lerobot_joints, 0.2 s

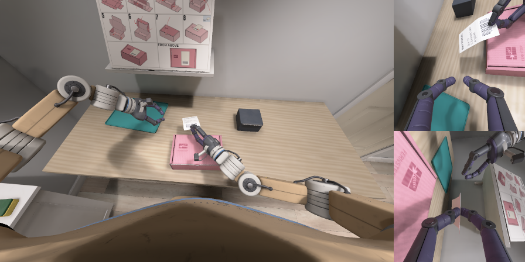R joints 22 20 -82 96 36 -14 30, 423 20 984, 78 61 -12, 13 2 99, 0, tips 0 -5 145, 0 7 146. L joints 52 38 -47 90 -66 -14 123, 489 168 997, 34 -55 -77, -94 -16 -30, 14, tips 0 16 146, 0 -15 147. Torso joints 614. Base. Head 0 56. Camera 87 1 1471, 56 0 -83, 0 -100 0
{"right_j1.pos": 22.2, "right_j2.pos": 20.4, "right_j3.pos": -81.8, "right_j4.pos": 95.9, "right_j5.pos": 36.3, "right_j6.pos": -14.2, "right_j7.pos": 29.8, "right_grip.pos": 0, "right_thumb_x.pos": 0.0, "right_thumb_y.pos": -4.7, "right_thumb_z.pos": 145.3, "right_index_x.pos": 0.0, "right_index_y.pos": 6.5, "right_index_z.pos": 146.4, "left_j1.pos": 51.6, "left_j2.pos": 38.4, "left_j3.pos": -47.4, "left_j4.pos": 90.5, "left_j5.pos": -66.1, "left_j6.pos": -14.3, "left_j7.pos": 123.4, "left_grip.pos": 11, "left_thumb_x.pos": 0.0, "left_thumb_y.pos": 15.6, "left_thumb_z.pos": 146.3, "left_index_x.pos": 0.0, "left_index_y.pos": -15.0, "left_index_z.pos": 146.7, "t1.pos": 613.6, "forward.pos": 0.0, "left.pos": 0.0, "turn_left.pos": 0.0, "pan.pos": 0.1, "tilt.pos": 56.0}

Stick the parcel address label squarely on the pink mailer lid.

{"right_j1.pos": 22.3, "right_j2.pos": 20.5, "right_j3.pos": -81.7, "right_j4.pos": 96.0, "right_j5.pos": 36.2, "right_j6.pos": -14.4, "right_j7.pos": 29.9, "right_grip.pos": 0, "right_thumb_x.pos": 0.0, "right_thumb_y.pos": 10.2, "right_thumb_z.pos": 137.5, "right_index_x.pos": 0.0, "right_index_y.pos": -16.1, "right_index_z.pos": 134.4, "left_j1.pos": 51.6, "left_j2.pos": 38.4, "left_j3.pos": -47.4, "left_j4.pos": 90.4, "left_j5.pos": -66.1, "left_j6.pos": -14.2, "left_j7.pos": 123.4, "left_grip.pos": 11, "left_thumb_x.pos": 0.0, "left_thumb_y.pos": 16.1, "left_thumb_z.pos": 146.3, "left_index_x.pos": 0.0, "left_index_y.pos": -15.4, "left_index_z.pos": 147.0, "t1.pos": 613.6, "forward.pos": 0.0, "left.pos": 0.0, "turn_left.pos": 0.0, "pan.pos": 0.2, "tilt.pos": 56.0}
